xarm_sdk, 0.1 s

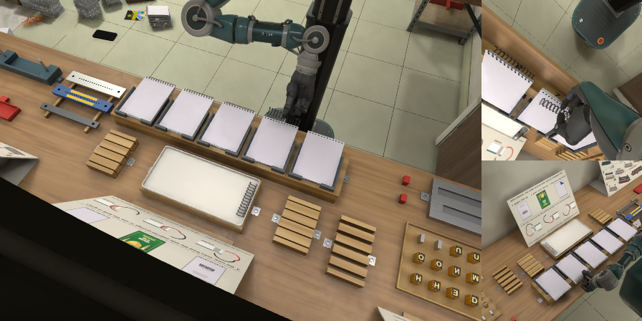R 372 -8 90, 95 0 -30, -30 -1 -95, 2, tips 17 34 106, 18 58 108, 7 43 69, -10 41 61, -21 40 55. Base. Camera 935 83 817, -46 -18 -87, -38 92 1
arm.set_servo_cartesian([371.9, -7.7, 89.8, -107.7, -0.4, -89.7])
arm.set_gripper_position(14)
arm.move_thumb(17.2, 33.9, 106.1)
arm.move_index(18.4, 57.8, 107.7)
arm.move_middle(6.6, 43.2, 68.8)
arm.move_ring(-9.7, 41.2, 61.0)
arm.move_little(-21.3, 40.1, 55.5)
base.move(0.0, 0.0, 0.0)

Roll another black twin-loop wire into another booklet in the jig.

arm.set_servo_cartesian([371.4, -11.7, 88.9, -109.9, -0.5, -90.2])
arm.set_gripper_position(0)
arm.move_thumb(17.4, 35.8, 105.1)
arm.move_index(18.5, 55.3, 106.4)
arm.move_middle(6.5, 43.2, 68.8)
arm.move_ring(-9.8, 41.1, 61.3)
arm.move_little(-21.1, 40.1, 55.4)
